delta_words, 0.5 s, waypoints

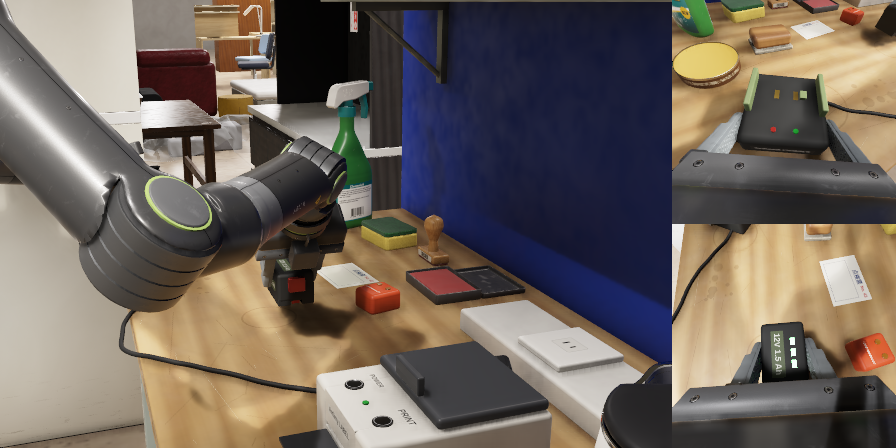R -66 353 1000, -17 79 59, 96 -1 29, 50. L -276 391 1301, 81 55 -20, -24 0 -97, 100. Camera 1264, 0 27 96, 100 1 0

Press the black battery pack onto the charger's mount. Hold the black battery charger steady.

R left 101 up 34 away 173 cw 22 close 14 L right 0 tipaway 0 close 15
